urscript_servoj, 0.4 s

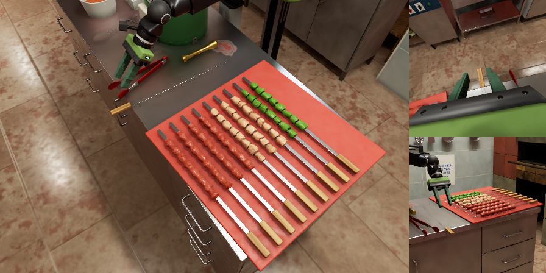R joints 83 201 -8 -48 12, 125 -888 141, -2 -67 -74, -100 4 0, 44. Torso joints 731. Camera 889 -1061 888, -46 31 -83, 57 82 -1
servoj([1.4570, 0.201, -0.1349, -0.8434, 0.2032])
rq_move(153)
set_torso([0.731])

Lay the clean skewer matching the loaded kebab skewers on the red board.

servoj([1.4570, 0.201, -0.1347, -0.8446, 0.2031])
set_torso([0.683])
